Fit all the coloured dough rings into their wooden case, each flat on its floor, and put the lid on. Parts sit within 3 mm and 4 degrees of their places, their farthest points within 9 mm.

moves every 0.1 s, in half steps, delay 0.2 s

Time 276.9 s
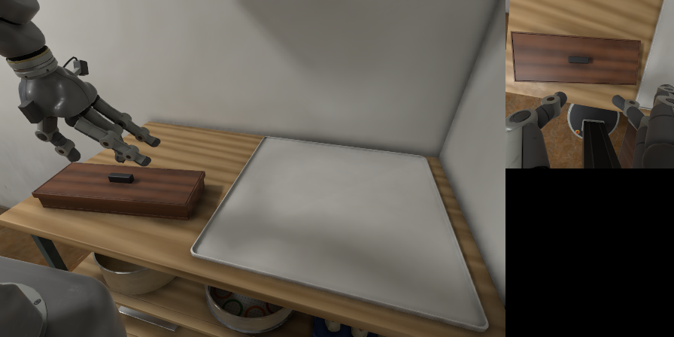C532 R419570373509597522599494484082t500446675i530618663m500552678r470625657e434441284

Ri500505496
Ri500504497
done
